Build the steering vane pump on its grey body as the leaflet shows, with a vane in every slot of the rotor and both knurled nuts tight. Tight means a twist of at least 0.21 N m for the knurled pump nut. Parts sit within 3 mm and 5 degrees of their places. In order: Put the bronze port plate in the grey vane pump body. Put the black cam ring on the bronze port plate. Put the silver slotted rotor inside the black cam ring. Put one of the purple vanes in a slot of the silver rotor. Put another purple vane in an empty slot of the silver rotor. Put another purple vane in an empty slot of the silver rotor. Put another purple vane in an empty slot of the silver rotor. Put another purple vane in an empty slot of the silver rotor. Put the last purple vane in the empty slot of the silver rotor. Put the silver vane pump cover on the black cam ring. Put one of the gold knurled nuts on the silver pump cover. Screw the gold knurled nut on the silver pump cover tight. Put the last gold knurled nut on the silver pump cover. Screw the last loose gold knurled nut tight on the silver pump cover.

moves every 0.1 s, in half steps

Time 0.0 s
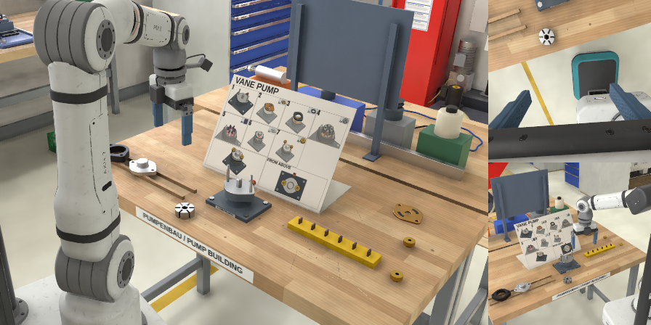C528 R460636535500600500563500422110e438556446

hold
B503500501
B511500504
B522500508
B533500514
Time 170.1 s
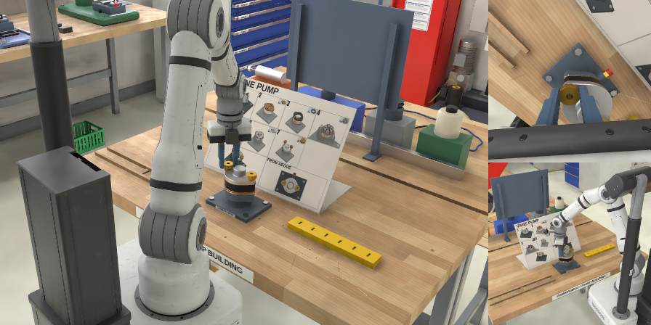C528 R491681580500600500597500523026e476564508

R499498502500482500506
R499498502500404500500
R500500500500374500500
R500500500500370500500
R500500500500370500500
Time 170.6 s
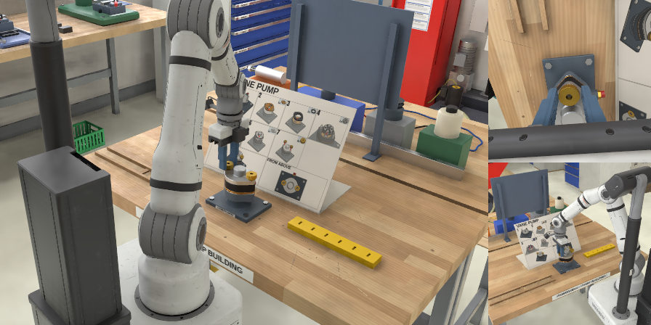C528 R491681580500600499556501583032e476564508

R500500500500372500500
R500500500502372501500
R500500500502398501500
R501500498500444500500
hold
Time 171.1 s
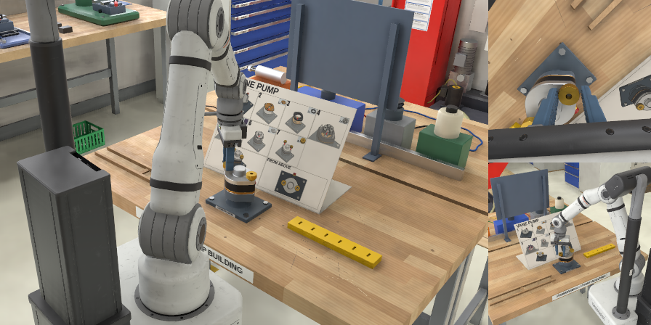C528 R491681580500600499479501598032e476564508

hold
hold
R500498500500550500486
R500498500500600500500
R500500500500628500500
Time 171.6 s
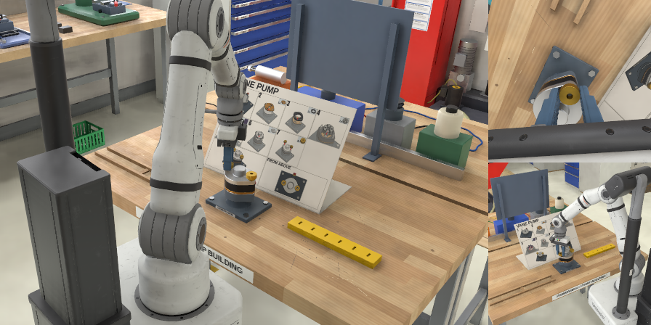C528 R491681580500600499522501598027e476564508

R499500502501630498500
R499500502500630500500
R499500502500628500500
R499500502500630500500
R499500502500614500514
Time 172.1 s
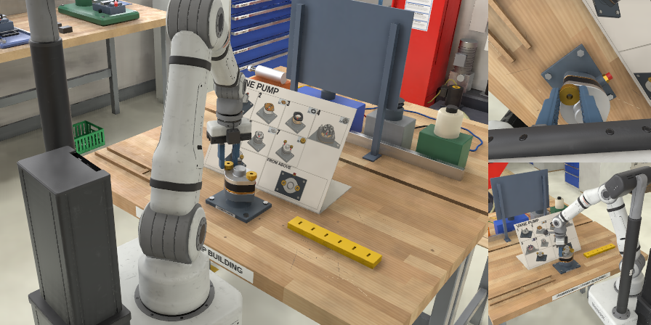C528 R491681580500600500594500533026e476564508

R499500502500530500506
R500500500500436500500
R501500498500382500500
R501500498500372500500
R500500500500372500500
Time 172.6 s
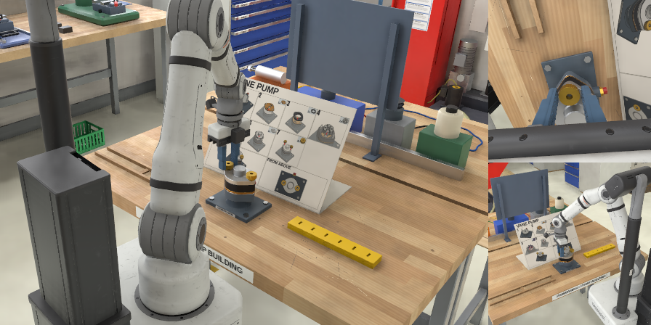C528 R491681580500600500565500576032e476564508

R500500500500370500500
R500500500500370500500
R500498500500386500486
R500498500500470500500
R500500500500562500500
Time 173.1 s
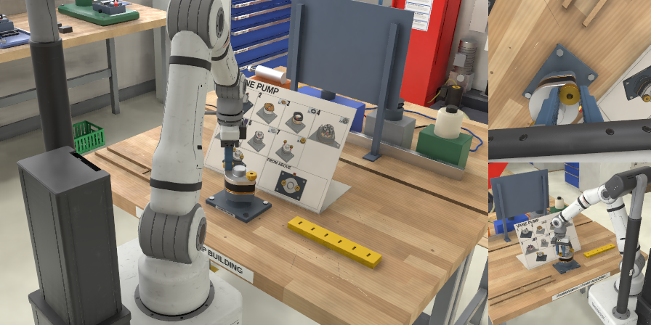C528 R491681580500600499493501600028e476564508

R499500502502618501500
R499500502500630500500
R499500502500632500500
R499500502500632500500
R499500502500632500500
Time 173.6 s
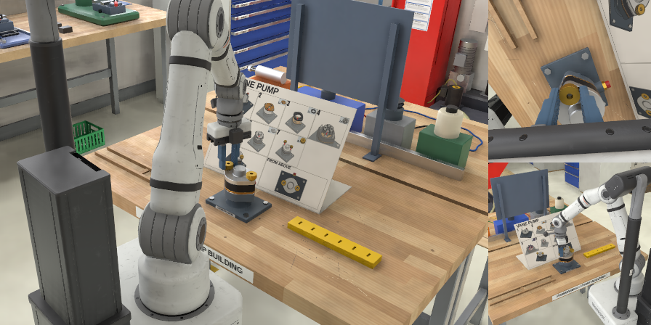C528 R491681580500600500590500544027e476564508

R499500502500614500514
R499500502500532500505
R499500502500444500500
R500500500500418500500
R500500500500436500500
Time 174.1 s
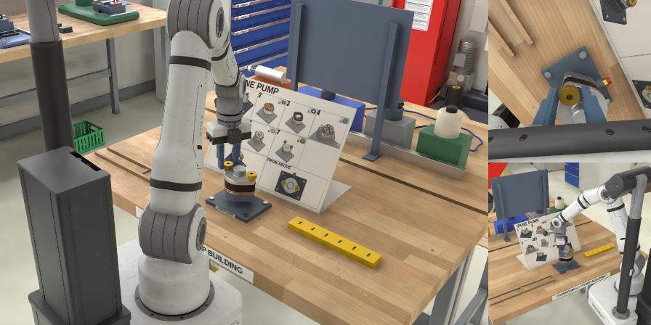C528 R491681580500600499588500547032e476564508

R500500500500452500500
R500498500500456500500
R500498500500458500500
R500498500500454500500
R500500500500424500500
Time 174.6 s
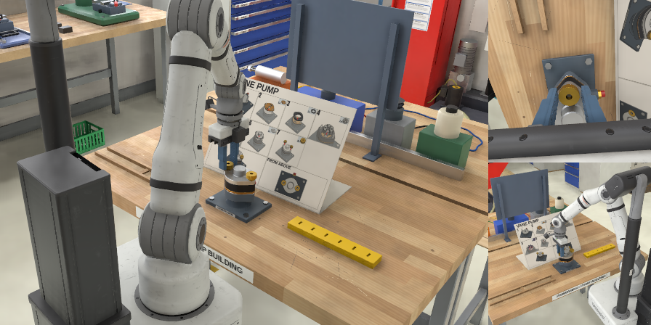C528 R491681580500600499562501579032e476564508

R500500500502394501500
R501500498502376501500
R501500498500388500486
R500500500501470498500
R499500502500562500500
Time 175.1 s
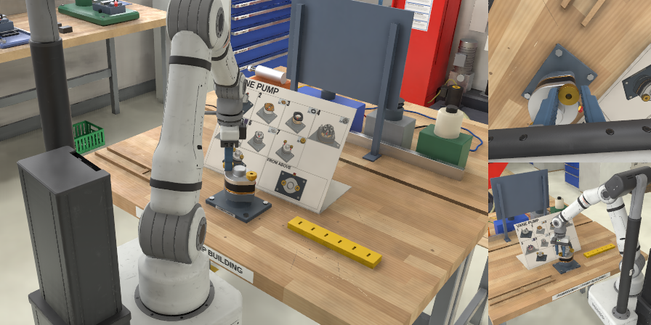C528 R491681580500600499501501600028e476564508

R500500500500616500500
R499500502500624500500
R499500502500470500500
hold
hold
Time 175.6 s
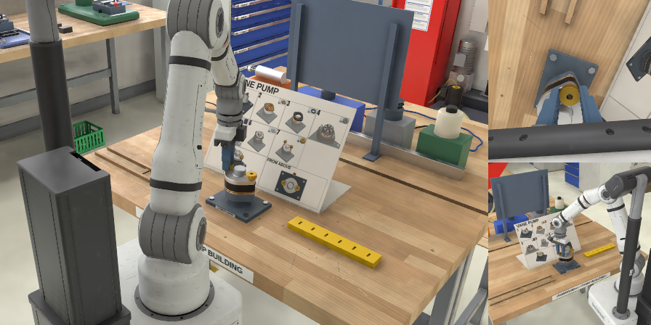C528 R491681580500600500527500596026e476564508

hold
hold
R502500501500512500500
R502500501500522500500
R502500501502530501500
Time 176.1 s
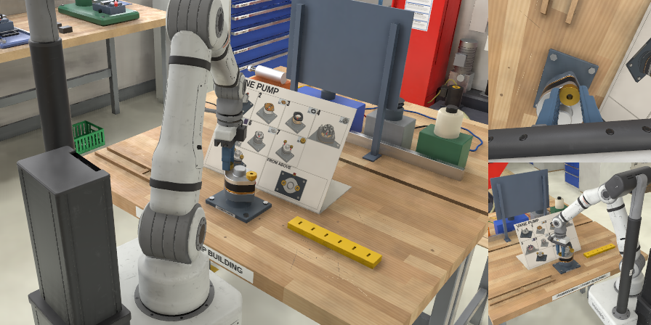C528 R491681580500600500528500596026e476564508

R502500501502530501500
R502500501500530500500
R502500501500530500500
R502500501500532500500
R502500501500530500500
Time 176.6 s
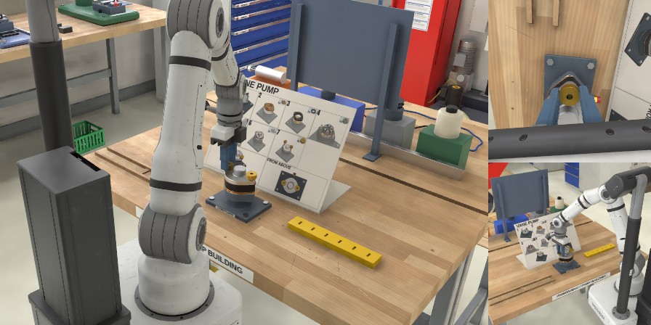C528 R491681580499600500551500586026e476564508

R500500500500524500500
R500500500500516500500
R500500500500512500500
R500500500500512500500
R500500500500512500500
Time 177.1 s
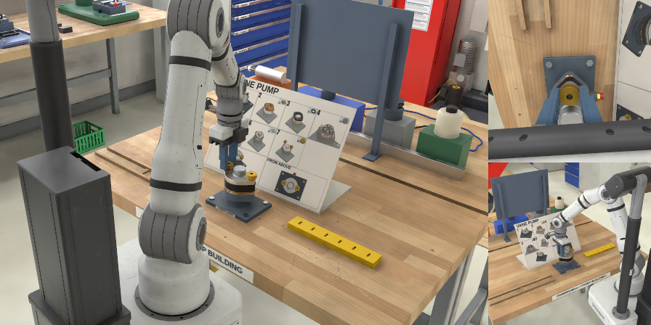C528 R491681580500600500561500580026e476564508

R500500500500512500500
R500500500500512500500
R500500500500512500500
R500500500500512500500
R500500500500512500500
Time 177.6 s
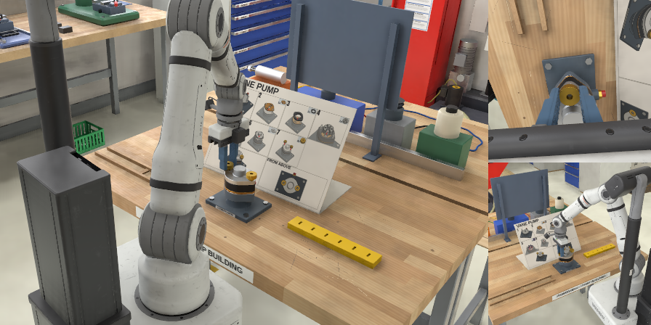C528 R491681580500600500567500574026e476564508

R500500500500510500500
R500500500500510500500
R500500500500512500500
R500500500500500500500
hold
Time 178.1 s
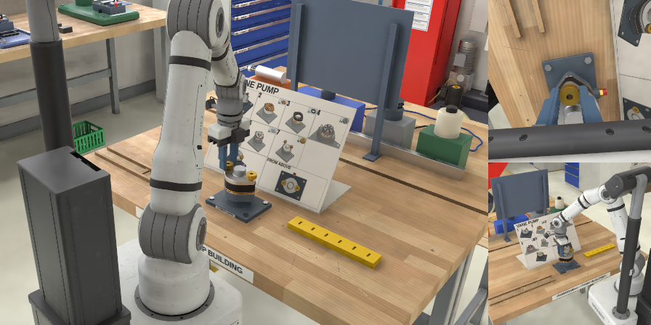C528 R491681580500600500570500571026e476564508

hold
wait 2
R500500500500498500515
R500500500500498500506
hold
hold
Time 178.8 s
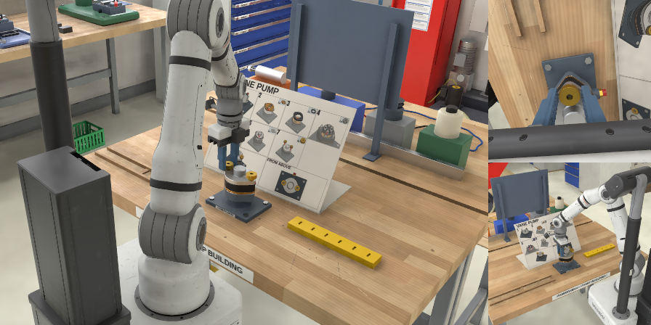C528 R491681580500600500570500572032e476564508

hold
hold
R500474500500500500538
R499450497
R497430488501502498500
R496428476
